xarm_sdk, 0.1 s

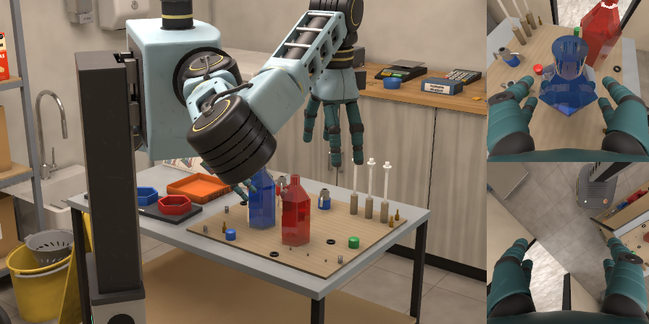R 242 -340 485, 0 0 -100, 0 100 0, 112, tips 19 -66 131, 19 66 131, -19 66 131, -19 -66 131. L 326 405 123, 59 -49 -64, -63 -77 0, 98, tips 18 58 131, 19 -57 131, -19 -57 131, -19 57 131. Base. Camera -178 -1353 839, 24 91 -33, 97 -26 -1
right.set_servo_cartesian([241.5, -339.8, 484.5, 180.0, -0.1, 180.0])
right.set_gripper_position(850)
right.move_thumb(18.6, -65.9, 131.2)
right.move_index(18.6, 65.7, 131.2)
right.move_middle(-18.6, 65.7, 131.2)
right.move_ring(-18.6, -65.7, 131.2)
left.set_servo_cartesian([326.3, 405.1, 123.2, 179.6, -50.0, -39.0])
left.set_gripper_position(749)
left.move_thumb(18.4, 57.5, 130.9)
left.move_index(18.6, -57.1, 131.1)
left.move_middle(-18.6, -57.1, 131.1)
left.move_ring(-18.6, 57.4, 131.2)
base.move(0.0, 0.0, 0.0)

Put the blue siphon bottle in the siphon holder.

right.set_servo_cartesian([241.4, -339.9, 484.5, 180.0, -0.1, 180.0])
left.set_servo_cartesian([332.0, 400.2, 117.0, 179.7, -49.9, -39.0])
left.set_gripper_position(750)
left.move_thumb(18.5, 57.9, 130.7)
left.move_index(18.6, -57.5, 130.9)
left.move_middle(-18.6, -57.7, 130.9)
left.move_ring(-18.6, 58.1, 131.0)
